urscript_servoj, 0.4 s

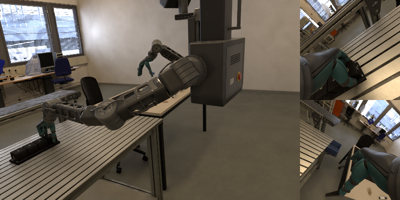R joints 59 40 -37 106 45 -98 39, 595 -225 1109, 0 0 -100, 100 0 0, 96, tips 15 -12 123, 21 106 124, 4 106 125, -13 107 122. L joints 53 40 -35 52 48 -56 4, 719 486 893, 1 1 -100, -99 -11 -1, 45, tips 15 -14 124, 24 -74 125, 6 -74 126, -10 -43 56. Torso joints 348. Base. Camera -364 1005 1376, 58 -76 -28, -81 -59 -8
servoj([1.0355, 0.6979, -0.6488, 1.8425, 0.7891, -1.7072, 0.6742]) # right
rq_move(0) # right
set_thumb([0.015, -0.012, 0.123]) # right
set_index([0.021, 0.106, 0.124]) # right
set_middle([0.004, 0.106, 0.125]) # right
set_ring([-0.013, 0.107, 0.122]) # right
servoj([0.9239, 0.7059, -0.6136, 0.9117, 0.8444, -0.9761, 0.0753]) # left
rq_move(135) # left
set_thumb([0.015, -0.014, 0.124]) # left
set_index([0.024, -0.074, 0.125]) # left
set_middle([0.006, -0.074, 0.126]) # left
set_ring([-0.010, -0.043, 0.056]) # left
set_torso([0.348])
set_base([0.000, 0.000, 0.0000])

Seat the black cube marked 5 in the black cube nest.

servoj([0.9211, 0.7091, -0.6129, 0.9172, 0.8442, -0.9765, 0.0761]) # left
rq_move(59) # left
set_thumb([0.015, 0.003, 0.124]) # left
set_index([0.024, -0.093, 0.125]) # left
set_middle([0.006, -0.094, 0.126]) # left
set_ring([-0.010, -0.041, 0.060]) # left
set_base([0.000, 0.000, 0.0001])
